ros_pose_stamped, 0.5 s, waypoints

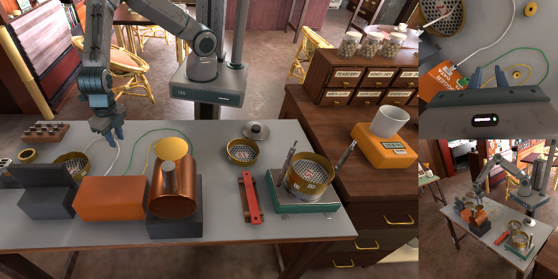R 558 -180 114, -1 0 -100, -98 18 1, 30. Base. Camera 1046 225 659, -71 -12 -69, -20 98 3
pose: {position: {x: 0.5578, y: -0.1804, z: 0.1135}, orientation: {x: 0.639, y: -0.769, z: -0.005, w: 0.003}}
gripper: {position: 0.0303}
base: {forward: 0.0000, left: 0.0000, turn_left: 0.000}

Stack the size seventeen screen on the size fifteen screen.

pose: {position: {x: 0.5775, y: -0.3109, z: 0.0844}, orientation: {x: 0.602, y: -0.798, z: -0.002, w: 0.002}}
